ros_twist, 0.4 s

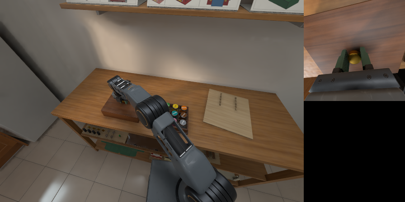R 523 439 968, 18 -2 -98, -10 -99 0, 32. Base. Camera 18 176 1569, 66 8 -75, 13 -99 0

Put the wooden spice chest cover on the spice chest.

twist: {linear: {x: 0.000, y: -0.001, z: 0.022}, angular: {x: 0.00, y: 0.00, z: 0.00}}
gripper: {position: 0.000}
cmd_vel: {linear: {x: 0.000, y: 0.000}, angular: {z: 0.000}}
